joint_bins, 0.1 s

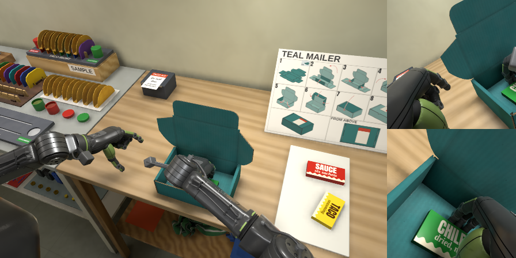R joints 57 11 -71 89 23 -85 68, 532 20 858, 0 0 -100, 100 1 0, 54, tips 15 12 124, 21 80 126, 5 81 125, -13 81 121, -28 77 109. L joints 38 66 -42 123 47 -46 48, 492 206 975, 25 -32 -91, -93 19 -32, 59, tips 15 4 124, 15 -97 125, 6 -44 74, -10 -40 66, -22 -39 60. Torso joints 423. Base. Camera 80 -206 1580, 65 31 -69, 37 -93 -7

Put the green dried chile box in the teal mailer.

128 128 128 128 128 128 128 163 128 126 128 128 130 128 128 131 128 128 130 128 128 130 128 128 128 128 128 128 128 128 156 128 128 128 128 128 128 128 128 128 128 128 128 128 128 128 128 128 128 128
